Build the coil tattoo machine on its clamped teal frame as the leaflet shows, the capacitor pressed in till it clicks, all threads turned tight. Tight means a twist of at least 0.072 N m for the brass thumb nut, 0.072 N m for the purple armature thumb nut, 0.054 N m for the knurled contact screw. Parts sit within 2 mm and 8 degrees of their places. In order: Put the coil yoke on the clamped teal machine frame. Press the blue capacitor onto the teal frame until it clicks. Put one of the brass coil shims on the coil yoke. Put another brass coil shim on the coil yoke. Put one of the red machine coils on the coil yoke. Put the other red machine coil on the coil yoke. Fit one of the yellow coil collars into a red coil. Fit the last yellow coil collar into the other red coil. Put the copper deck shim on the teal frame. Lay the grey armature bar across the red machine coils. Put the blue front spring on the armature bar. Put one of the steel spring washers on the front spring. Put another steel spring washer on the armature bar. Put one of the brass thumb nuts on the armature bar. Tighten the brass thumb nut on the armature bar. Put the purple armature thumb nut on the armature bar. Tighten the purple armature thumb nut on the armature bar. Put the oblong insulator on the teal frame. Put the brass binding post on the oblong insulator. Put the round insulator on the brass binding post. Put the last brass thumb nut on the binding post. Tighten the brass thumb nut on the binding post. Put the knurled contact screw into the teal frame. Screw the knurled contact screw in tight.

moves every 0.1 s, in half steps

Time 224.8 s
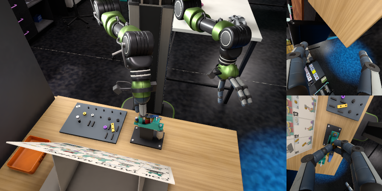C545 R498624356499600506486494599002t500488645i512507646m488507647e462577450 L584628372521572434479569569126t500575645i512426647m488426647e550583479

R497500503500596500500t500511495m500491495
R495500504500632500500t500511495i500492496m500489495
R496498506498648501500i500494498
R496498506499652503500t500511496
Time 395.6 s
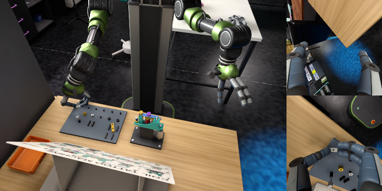C545 R423665396496600498589505546014t500484629i512515631m488515631e448584488 L584628372521572434479569569126t500575645i512426647m488426647e550583479

Rt500504498i500497499m500497499
Rt500504498i500497499m500498499
hold
hold
R502496504
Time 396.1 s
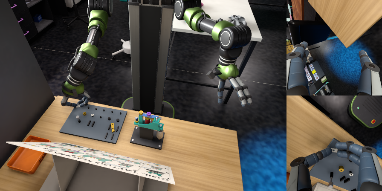C545 R423665396496600497589505546009t500486628i512511630m488513630e448584488 L584628372521572434479569569126t500575645i512426647m488426647e550583479

R503488503m500497499
R510462498500498500500
R523438488500494500500
R557426470500482500500
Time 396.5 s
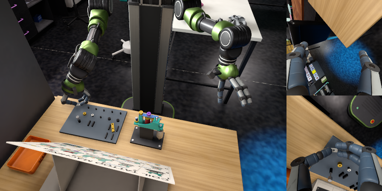C545 R424660396496600497588505547009t500487628i512511629m488513630e448584489 L584628372521572434479569569126t500575645i512426647m488426647e550583479

R590426451499470498500
R616430436499460498500
R627432430499458498500
R630434428499456498500
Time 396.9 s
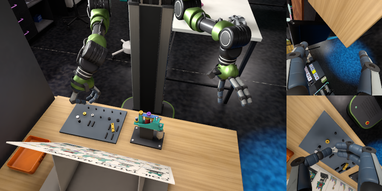C545 R439650388497600497579505561009t500487628i512511629m488513630e447584485 L584628372521572434479570569126t500575645i512426647m488426647e550583479

R632434427499458498500
R633436429499456498500
R631436430499458498500
R631436430499456498500
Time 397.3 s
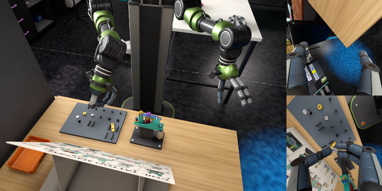C545 R464638374498600496559505580009t500487628i512511629m488513630e451584473 L584628372521572434479569569126t500575645i512426647m488426647e550583479

R631434430498458496500
R631434430498458496500
R629434431498458496500
R629434429499456498500
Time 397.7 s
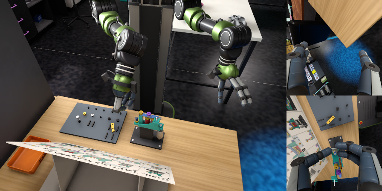C545 R483628363500600495541505591009t500487628i512511629m488513630e458580460 L584628372521572434479569569126t500575645i512426647m488426647e550583479

R627436430499458498500
R613446440499462498500
R594464450499468498500
R560492468499478498500
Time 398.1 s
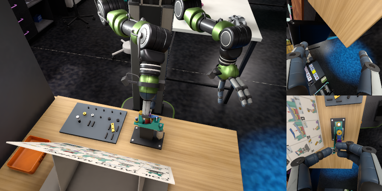C545 R506618351501600495516504599009t500487628i512511629m488513630e467574446 L584628372521572434479569569126t500575645i512426647m488426647e550583479

R532516484
R511520495
hold
R499504503
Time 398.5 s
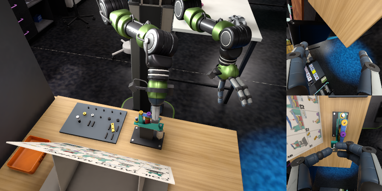C545 R510620348502600496511504599009t500487628i512511629m488513630e469572444 L584628372521572434479569569126t500575645i512426647m488426647e550583479

hold
hold
hold
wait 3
R496498502
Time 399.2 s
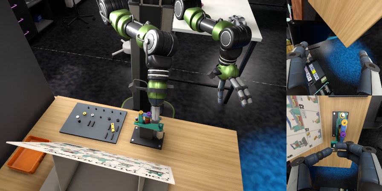C545 R510621348502600495511504599009t500487628i512511629m488513630e469572444 L584628372521572434479569569126t500575645i512426647m488426647e550583479

hold
R496498502
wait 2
R497502503
R497506503499500498500
R497508503
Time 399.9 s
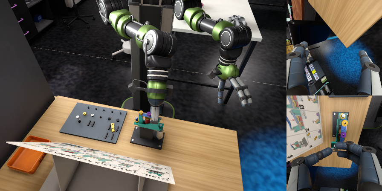C545 R510621348503600495511505599009t500487628i512511629m488513630e469572444 L584628372521572434479569569126t500575645i512426647m488426647e550583479

R496508502
hold
R499502503
hold
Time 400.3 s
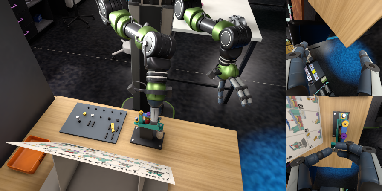C545 R510622348503600495511505599008t500487628i512511629m488513630e469573444 L584628372521572434479569569126t500575645i512426647m488426647e550583479

hold
hold
hold
R500500504
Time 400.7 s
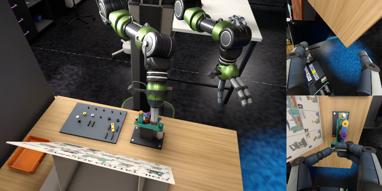C545 R510622348503600495511505599008t500487628i512511629m488513630e469573444 L584628372521572434479569569126t500575645i512426647m488426647e550583479

R500504504
R499510503
R499516503
R498516501t500501500
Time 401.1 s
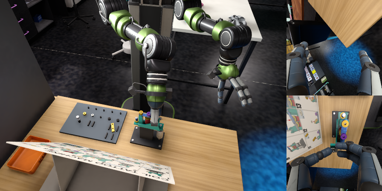C545 R510624348503600495511504599008t500487628i512511629m488513630e469573445 L584628372521572434479569569126t500575645i512426647m488426647e550583479

R499510503m500499500
Rt500499500i500501500m500501500
R499496503t500498500i500502500m500502500
R499488503
